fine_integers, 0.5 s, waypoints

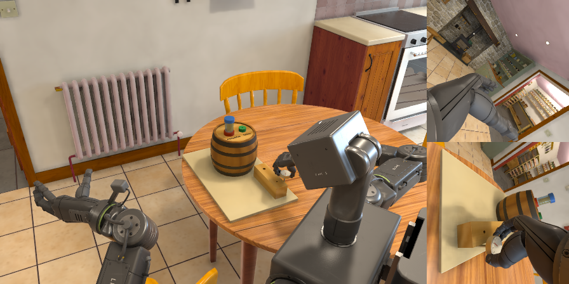R 393 -500 97, 6 -37 -93, 99 16 0, 33, tips 13 15 105, 20 61 105, 5 61 106, -8 34 49, -18 34 44. L 538 264 474, 88 -47 11, -47 -88 3, 81, tips 13 10 103, 18 -89 104, 3 -89 105, -11 -90 102, -24 -88 86. Base. Camera -69 580 949, 50 -68 -53, -80 -59 0
39326,-50006,9727,18354,21522,-3633,3335,1261,1525,10466,2018,6127,10532,526,6114,10562,-811,3385,4865,-1805,3418,4360,53797,26409,47434,18276,-4229,20155,8060,1262,1029,10332,1775,-8899,10427,333,-8948,10526,-1057,-9013,10209,-2365,-8788,8574,0,0,0

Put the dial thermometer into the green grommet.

41587,-50525,18210,19113,20945,-3772,1846,1370,3050,10181,1868,5311,10437,509,5282,10334,-812,3482,4784,-1803,3506,4277,53767,26414,47445,18260,-4227,20165,8060,1262,1028,10332,1775,-8898,10428,333,-8947,10526,-1057,-9014,10208,-2364,-8787,8574,1,-5,-3
